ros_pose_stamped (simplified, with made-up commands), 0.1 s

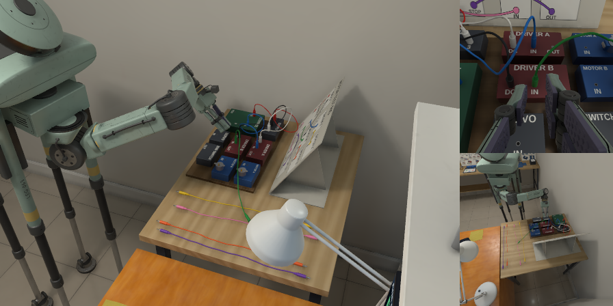R 475 488 116, 72 7 -69, 17 -98 7, 21. Base. Camera 1243 -664 1059, -43 66 -61, 84 54 0
pose: {position: {x: 0.4749, y: 0.4880, z: 0.1164}, orientation: {x: -0.916, y: -0.090, z: -0.392, w: 0.002}}
gripper: {position: 0.0209}
base: {forward: 0.0000, left: 0.0000, turn_left: 0.000}

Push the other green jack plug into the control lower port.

pose: {position: {x: 0.4564, y: 0.4780, z: 0.1584}, orientation: {x: -0.946, y: -0.179, z: -0.270, w: -0.022}}
base: {forward: 0.0000, left: -0.0001, turn_left: 0.000}
